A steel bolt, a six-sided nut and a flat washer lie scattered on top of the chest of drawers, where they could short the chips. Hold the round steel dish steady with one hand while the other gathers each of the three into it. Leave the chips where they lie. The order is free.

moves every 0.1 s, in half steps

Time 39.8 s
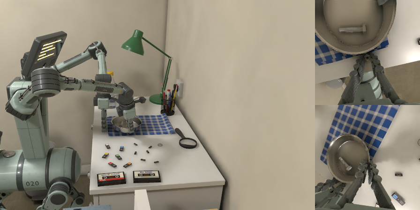C521 R475651558508591541540535415004e412573475 L442656570500600500513500401018e420578650

hold
hold
hold
hold
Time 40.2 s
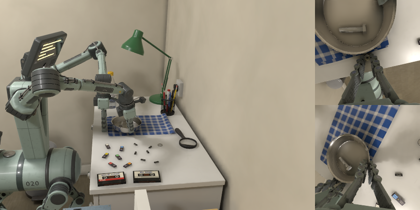C521 R475651558508591541540535415004e412573475 L442656570500600500513500401015e420578650

hold
L500502500
L500490500
L498472501
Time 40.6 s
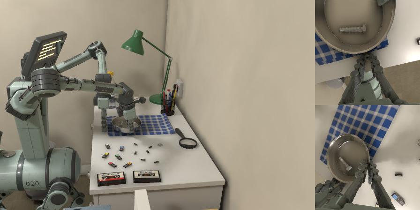C521 R475652558508591541540535415004e412573475 L442655570500600500513500401015e420578650

L499452503
L500442500
L502452499
L500470500
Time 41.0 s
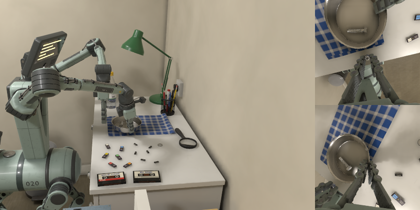C521 R475651558508591541540535415004e412573475 L442645570500600500513500401015e418574651

L500486500
hold
hold
hold
L507500512500496500500
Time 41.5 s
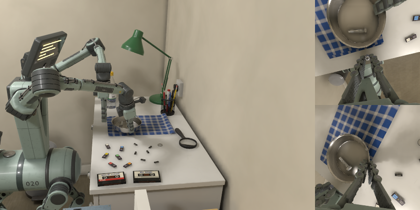C521 R475651558508591541540535415004e412573475 L442643570500600500513500401015e417574651

L517498525500490500500
L532494544501482502500e491494524
L547492556503476501500
L555492554504470500500
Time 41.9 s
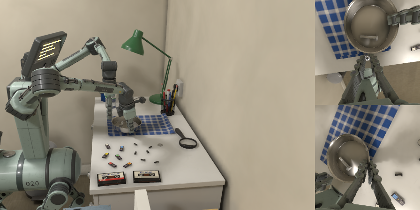C521 R475651558508591541540535415004e412573475 L448642578499600501525501403015e416573656

L559492544504466500500
L559492526504466500500
L559492510503468498500
L562494491503468498500
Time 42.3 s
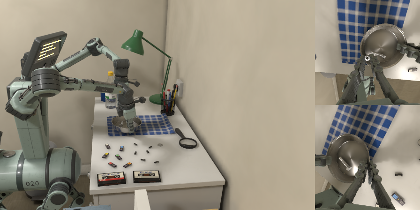C521 R475651558508591541540535415004e412573475 L461641585498600503548504413015e417575654

L563500481503470498500
L552512481503476498500
L538524485501484497500
L521536492501492497500e509514483
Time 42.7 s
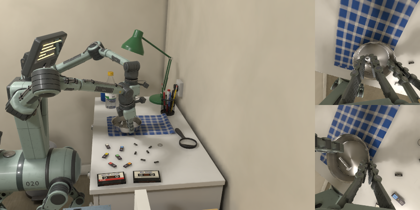C521 R475651558508591541540535415004e412573475 L473643581498600505564505423015e421578644

L510544497e508512493
L502536499
L500524500
L499512498
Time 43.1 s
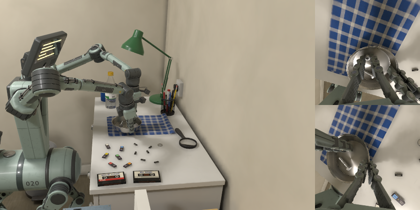C521 R475651558508591541540535415004e412573475 L474650581498600506565505424015e422581644

L499506498500500500510
L500502500500500500509
hold
hold
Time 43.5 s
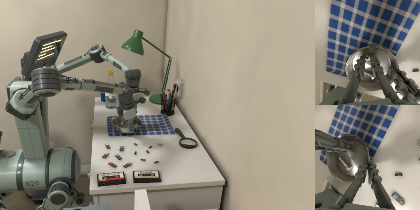C521 R475652558508591540540534415004e412573475 L474651581498600505565505424019e422581644

hold
hold
hold
hold
L500484500
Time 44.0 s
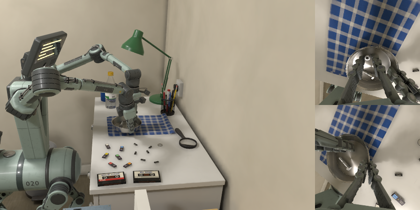C521 R475652558508591540540534415004e412572475 L474651581498600505565505424024e422581644

R500496500504500502500 L502466499498500501509
L510448497497494499500
L521446497496488500500
L534464494491478501500
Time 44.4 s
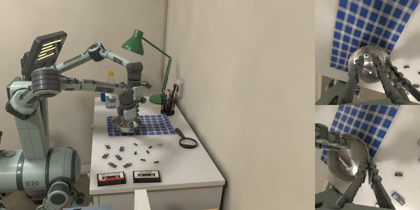C521 R475651558507591541540535415004e412573475 L477642580498600503568503427024e421579642

L544488493487470501500
L551502491485466502500
L552504490485464502500
L547502489486464499500
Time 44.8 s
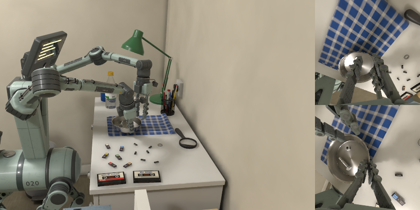C521 R475651558507591541539535415004e412573475 L487641578497600492584498446033e424584638

L541502490486466499500
L535502489484466500500
L532504484484464500500
L529504478486466499500
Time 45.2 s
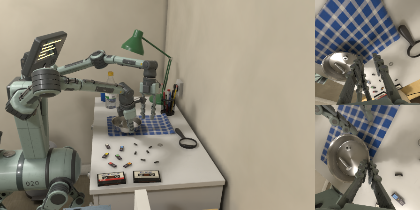C521 R475651558507591541539535415004e412573475 L495641575500598480595494471033e425588636

L527502475486466499500
L527502470484464500500
L524504465484466500500
L522504459486466499500e501502486
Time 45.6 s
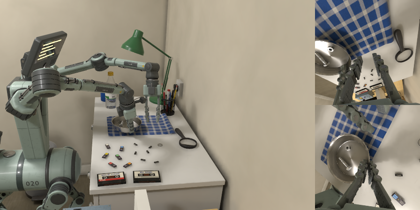C521 R475651558507591541539535415004e412573475 L501642569506595470600493497033e426591634

L521502457486466499500e500500484
L519500454484466500500e501502486
L516502449485464502500
L514504445485464502500
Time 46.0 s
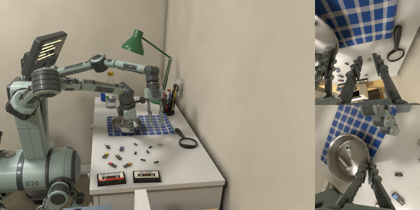C521 R475651558507591541539535415004e412573475 L505642559514591462597495525033e426591630

L511504443486468499500
L509504448487472498500
L507502452488476500500
L503500466491482501500
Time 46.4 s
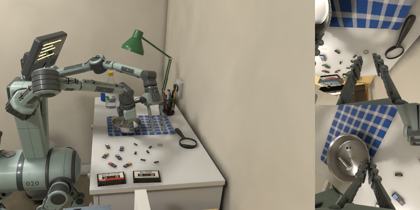C521 R475651558507591541539535415004e412573475 L507644547523588457589499545033e426592625

L502500480496490500500
L501500490497496499500
hold
hold
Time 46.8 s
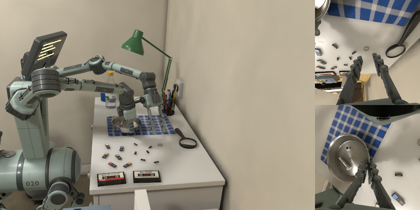C521 R475651558507591541539535415004e412573475 L508644544525587456587500550033e426592624

hold
hold
L501510497
L501522495
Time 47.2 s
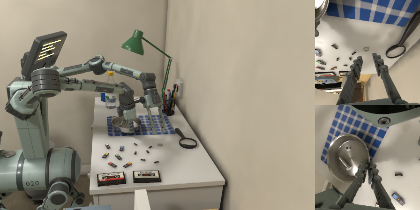C521 R475651558507591541539535415004e412573475 L508645544525587456587500550033e426593624

L503534489
L505542488
L505544485
L507536484
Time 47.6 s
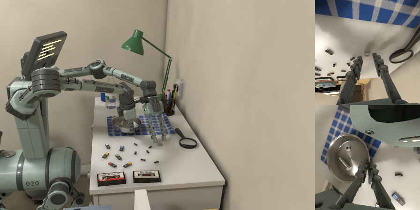C521 R475651558507591541539535415004e412573475 L509654541525587456587500550033e427598621

L506524487
L503516494
L502510496
hold
